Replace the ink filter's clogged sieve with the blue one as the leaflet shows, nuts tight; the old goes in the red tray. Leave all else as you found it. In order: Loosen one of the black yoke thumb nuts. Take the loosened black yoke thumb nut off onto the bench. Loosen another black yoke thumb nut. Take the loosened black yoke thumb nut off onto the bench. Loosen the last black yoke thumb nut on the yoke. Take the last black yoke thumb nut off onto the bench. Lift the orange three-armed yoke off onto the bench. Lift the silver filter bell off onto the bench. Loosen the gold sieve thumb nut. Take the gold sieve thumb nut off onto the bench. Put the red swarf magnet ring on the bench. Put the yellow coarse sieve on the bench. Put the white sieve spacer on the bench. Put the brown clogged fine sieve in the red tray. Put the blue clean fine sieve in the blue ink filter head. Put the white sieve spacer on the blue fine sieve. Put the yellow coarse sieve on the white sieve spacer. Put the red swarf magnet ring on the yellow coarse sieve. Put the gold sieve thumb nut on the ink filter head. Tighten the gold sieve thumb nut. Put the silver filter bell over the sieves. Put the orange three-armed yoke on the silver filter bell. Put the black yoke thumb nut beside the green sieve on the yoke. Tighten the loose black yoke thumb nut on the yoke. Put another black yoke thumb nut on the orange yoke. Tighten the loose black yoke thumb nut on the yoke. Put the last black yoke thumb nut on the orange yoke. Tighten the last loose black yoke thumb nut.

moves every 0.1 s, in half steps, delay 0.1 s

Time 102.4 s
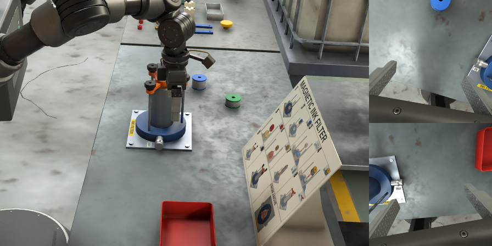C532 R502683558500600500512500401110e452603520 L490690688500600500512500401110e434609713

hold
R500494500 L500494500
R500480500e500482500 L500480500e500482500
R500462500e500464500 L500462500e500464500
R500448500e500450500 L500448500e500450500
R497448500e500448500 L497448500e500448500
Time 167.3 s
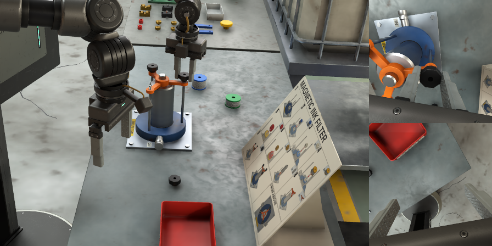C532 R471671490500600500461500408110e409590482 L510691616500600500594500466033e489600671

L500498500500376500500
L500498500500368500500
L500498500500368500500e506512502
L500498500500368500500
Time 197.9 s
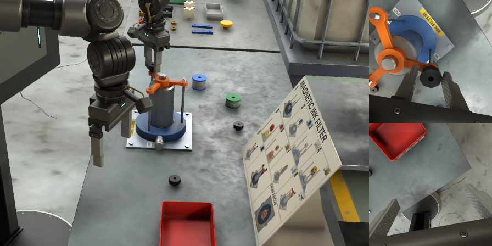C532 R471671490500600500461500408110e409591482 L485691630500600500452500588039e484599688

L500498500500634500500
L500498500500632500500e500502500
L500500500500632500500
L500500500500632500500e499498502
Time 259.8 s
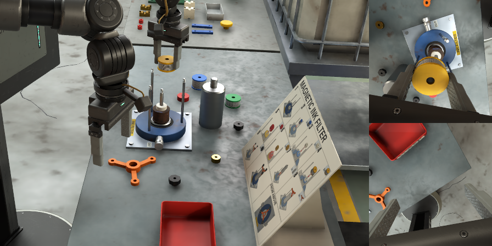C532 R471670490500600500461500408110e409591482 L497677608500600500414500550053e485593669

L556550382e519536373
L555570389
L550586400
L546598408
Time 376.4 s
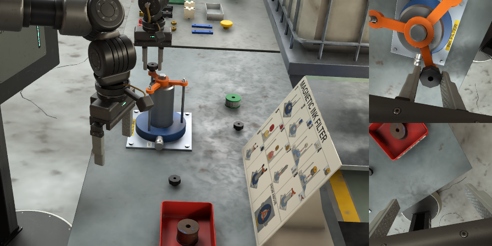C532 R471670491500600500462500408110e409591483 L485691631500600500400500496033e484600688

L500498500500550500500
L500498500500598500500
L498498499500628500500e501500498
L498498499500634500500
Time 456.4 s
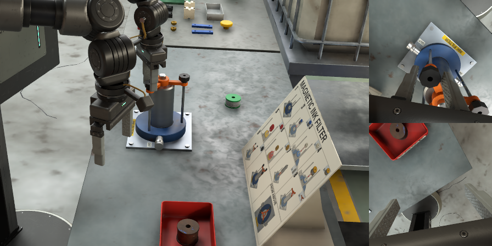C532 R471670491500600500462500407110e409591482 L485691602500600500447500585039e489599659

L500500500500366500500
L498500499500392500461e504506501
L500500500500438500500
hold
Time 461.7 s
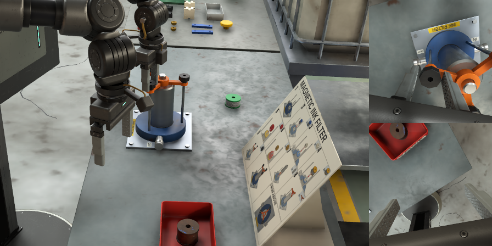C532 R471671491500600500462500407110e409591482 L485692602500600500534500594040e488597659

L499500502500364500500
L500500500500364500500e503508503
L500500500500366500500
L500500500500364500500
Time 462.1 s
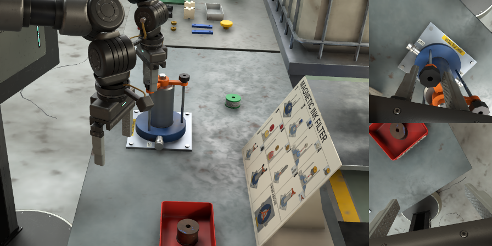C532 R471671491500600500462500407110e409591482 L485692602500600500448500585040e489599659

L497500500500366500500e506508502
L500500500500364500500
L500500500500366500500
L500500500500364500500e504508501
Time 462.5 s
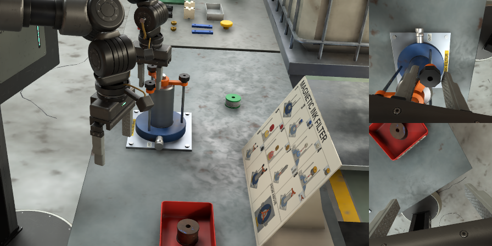C532 R471670491500600500462500407110e409591482 L485692602500600500401500513040e490600660

L500500500500366500500
L500500500500392500500
L500500500500440500500
hold
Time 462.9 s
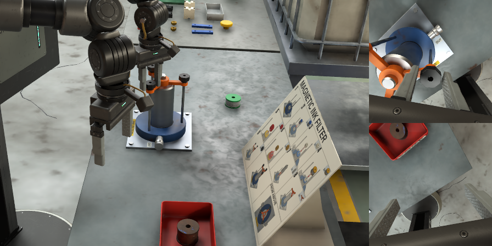C532 R471671491500600500462500407110e409591482 L485692602500600500425500434040e491602660

hold
hold
L499500502500500500460
hold
hold
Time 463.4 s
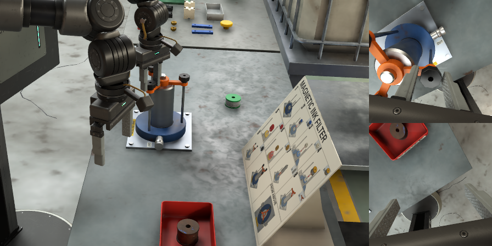C532 R471670491500600500462500407110e409591482 L485692602500600500431500427040e491602660

hold
hold
hold
L500498500500526500500e497492500
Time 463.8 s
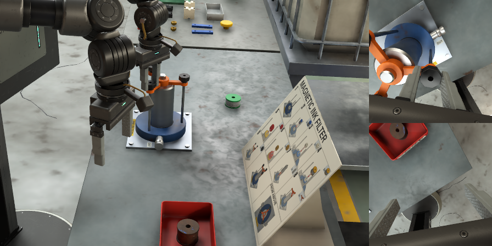C532 R471671491500600500462500407110e409591482 L485692602500600500431500427032e491602660

L500500500500570500500
L500500500500608500500
L500500500500622500500e494490500
L500500500500626500500
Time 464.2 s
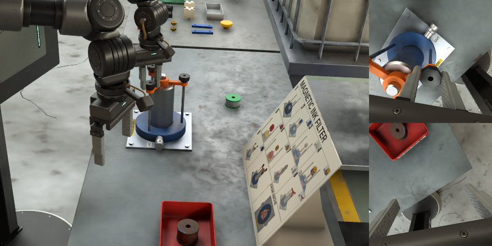C532 R471670491500600500462500407110e409591482 L485692602500600500406500467032e491602660

L500500500500628500500
L500500500500628500500e494490498
L498500499500626500500
L498500499500626500500
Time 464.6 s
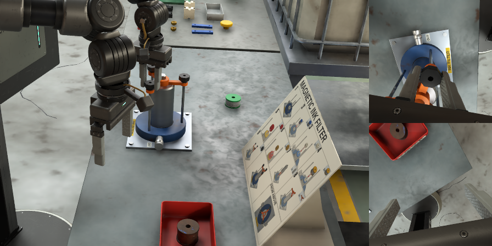C532 R471670491500600500462500407110e409591482 L485692602500600500412500548032e490600660

L497500500500626500500e494492498
L497500500500626500500
L497500500500626500500
L497500500500626500500e494490495
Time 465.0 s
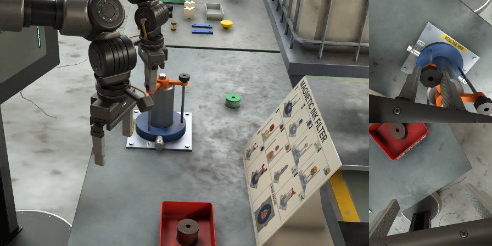C532 R471671491500600500462500407110e409591482 L485692602500600500477500597032e488598659

L497500500500628500500
L499500502500626500500
L499500502501626498500
L497500503501628498500e493488496
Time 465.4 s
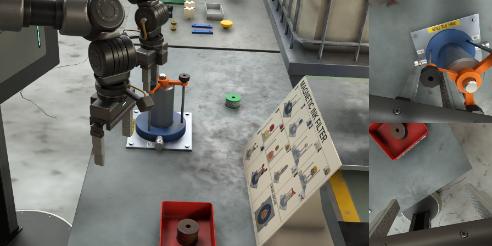C532 R471671491500600500462500407110e409591482 L485692602500600500557500582032e488597659

L497500503501626498500
L497500503501628498500
L499500502501628498500e493490496
L499500502501626498500
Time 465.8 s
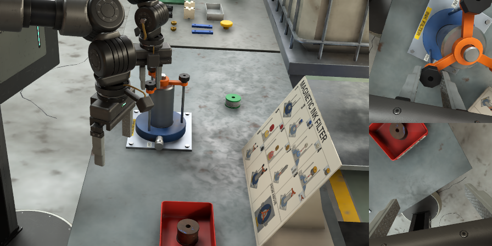C532 R471671491500600500462500408110e409591482 L485692602500600500599500512032e487595658

L500500503501626498500e491486495
L500500503500620500500
L500500503500606500500
L500500503500594500500
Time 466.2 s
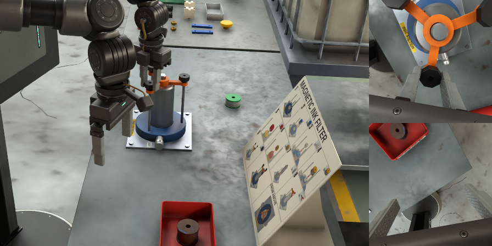C532 R471671491500600500462500408110e409591482 L485692602500600500578500437032e485593657

L500500503500590500500e493490496
L500500503500590500500
L500500503500590500500
L502500501500574500500
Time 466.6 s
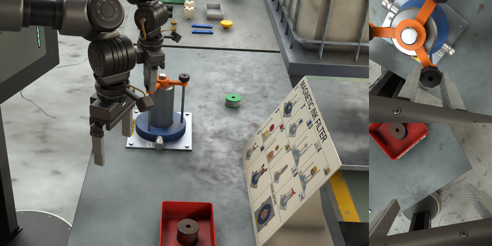C532 R471671491500600500462500407110e409591482 L485692602500600500531500405033e484592657

L502500501500544500500
L499500502
hold
hold
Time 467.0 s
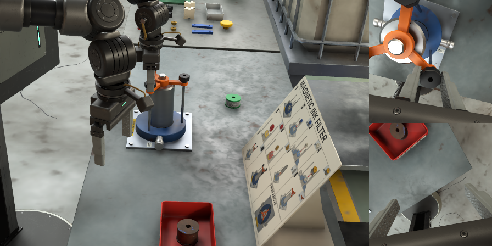C532 R471671491500600500462500407110e409591482 L485692602500600500505500400032e484592657

L499500502500500500512
hold
hold
hold
L500496500
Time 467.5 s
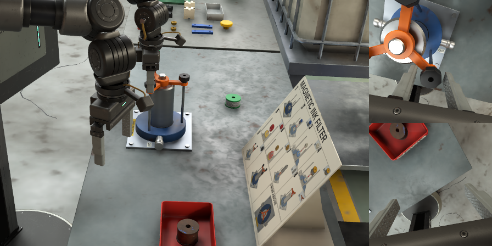C532 R471670491500600500462500407110e409591482 L485692602500600500505500400044e484592657

L498476499
L500452497
L502424480e465454501
L504412459
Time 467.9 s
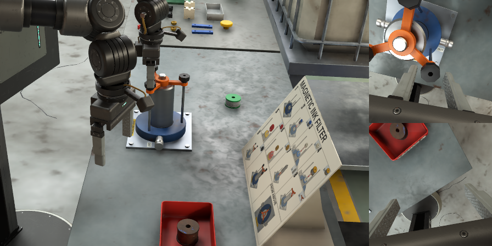C532 R471671491500600500462500407110e409591482 L485687602500600500505500400044e483589658

L506420423
L509446402
L511472403
L511488424
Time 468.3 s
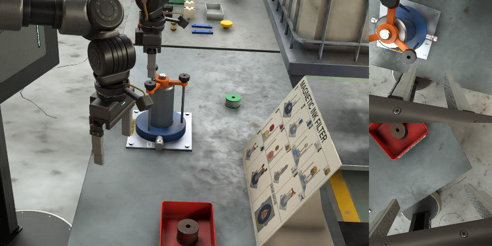C532 R471670491500600500462500407110e409591482 L486673587500600500505500400044e476582649

L504496459
hold
hold
hold
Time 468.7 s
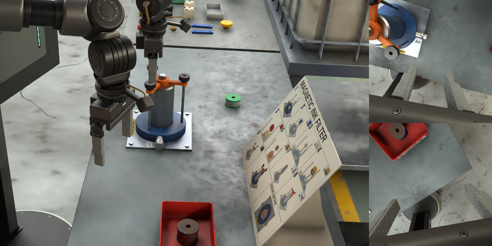C532 R471670491500600500462500407110e409591482 L487672580500600500505500400044e474583640

hold
hold
hold
hold
hold
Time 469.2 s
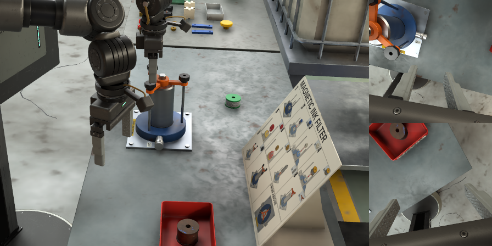C532 R471671491500600500462500407110e409591482 L487672580500600500505500400044e474583640

hold
hold
hold
L500500500
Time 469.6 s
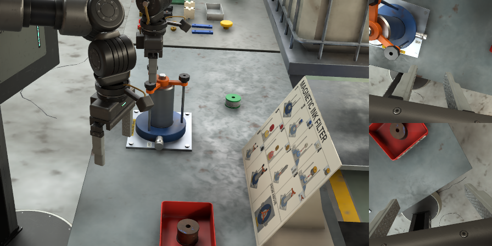C532 R471671491500600500462500407110e409591482 L487672580500600500505500400044e474583640

hold
hold
hold
hold
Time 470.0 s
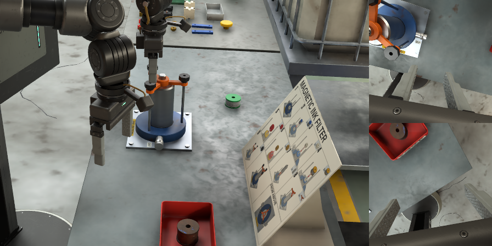C532 R471670491500600500462500407110e409591482 L487672580500600500505500400044e474583640

done
